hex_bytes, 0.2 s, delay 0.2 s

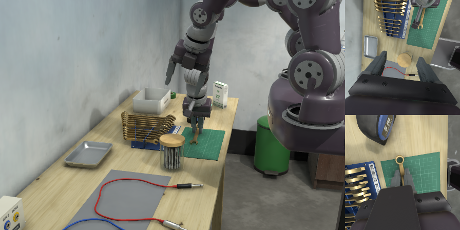R 96 523 1318, 7 95 31, 98 0 -20, 12. L 34 297 1087, -22 93 30, 94 29 -19, 78. Base. Camera 540, 0 34 94, 100 -1 0

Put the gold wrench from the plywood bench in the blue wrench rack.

82E7F878382A7F27EDFBF8417FB81F80A815876361800800800
